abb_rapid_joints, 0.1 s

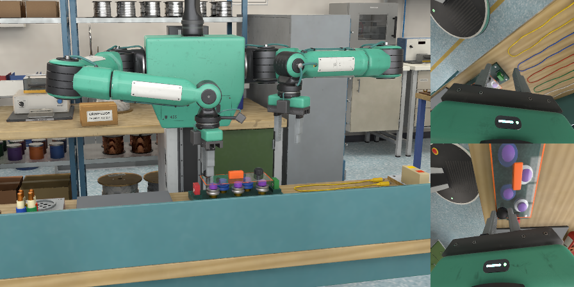R joints 92 22 -97 108 -90 83 165, 499 -13 79, 0 0 -100, 98 19 0, 25. L joints 97 56 -91 128 95 -91 -151, 449 224 149, 1 0 -100, 68 74 0, 50. Torso joints 641. Base. Camera 1965 -222 500, -96 15 -23, 15 99 0
T_ROB_R: MoveAbsJ [92.0,21.6,-97.2,107.5,-90.2,83.4,164.8], vmax, fine, tool0;
T_ROB_R: g_MoveTo 24.8;
T_ROB_L: MoveAbsJ [96.8,55.7,-91.2,127.6,95.3,-90.9,-150.7], vmax, fine, tool0;
T_ROB_L: g_MoveTo 50.2;
Set_torso [641.3];
Set_base [0.0,0.0,0.0];

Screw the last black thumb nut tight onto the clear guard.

T_ROB_R: MoveAbsJ [91.9,21.6,-97.3,107.5,-90.3,83.3,164.8], vmax, fine, tool0;
T_ROB_R: g_MoveTo 39.8;
